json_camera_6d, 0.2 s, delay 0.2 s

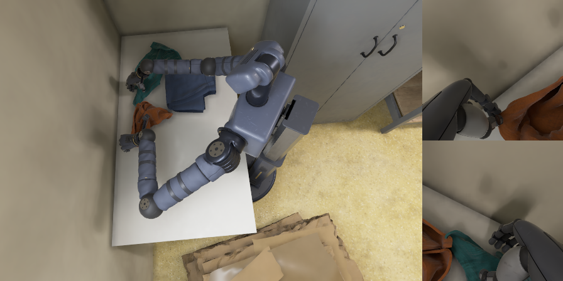R -418 -288 1353, 1 38 93, -99 -9 5, 45, tips 15 17 124, 21 77 125, 4 77 125, -13 77 122, -27 79 109. L -415 13 1222, -15 27 95, 99 8 14, 0, tips 19 -38 124, 21 -52 126, 8 -52 126, -12 -47 122, -28 -49 109. Base. Camera 2025, -2 -33 -94
{"right": {"position": [-0.418, -0.288, 1.353], "rotation": [-0.102, 0.921, -0.375, -0.995, -0.090, 0.051], "gripper": 0.045, "thumb": [0.015, 0.017, 0.124], "index": [0.021, 0.077, 0.125], "middle": [0.004, 0.077, 0.125], "ring": [-0.013, 0.077, 0.122], "little": [-0.027, 0.079, 0.109]}, "left": {"position": [-0.415, 0.013, 1.222], "rotation": [0.039, -0.959, 0.281, 0.987, 0.081, 0.137], "gripper": 0.000, "thumb": [0.019, -0.038, 0.124], "index": [0.021, -0.052, 0.126], "middle": [0.008, -0.052, 0.126], "ring": [-0.012, -0.047, 0.122], "little": [-0.028, -0.049, 0.109]}, "base": [0.000, 0.000, 0.000]}

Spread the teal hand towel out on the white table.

{"right": {"position": [-0.420, -0.279, 1.353], "rotation": [-0.102, 0.921, -0.375, -0.995, -0.090, 0.051], "gripper": 0.045, "thumb": [0.015, 0.017, 0.124], "index": [0.021, 0.077, 0.125], "middle": [0.004, 0.077, 0.125], "ring": [-0.013, 0.077, 0.121], "little": [-0.027, 0.079, 0.109]}, "left": {"position": [-0.415, 0.013, 1.222], "rotation": [0.039, -0.959, 0.281, 0.987, 0.080, 0.137], "gripper": 0.000, "thumb": [0.022, -0.081, 0.098], "index": [0.018, -0.024, 0.112], "middle": [0.005, -0.038, 0.118], "ring": [-0.012, -0.047, 0.122], "little": [-0.028, -0.050, 0.109]}, "base": [0.000, 0.000, 0.000]}
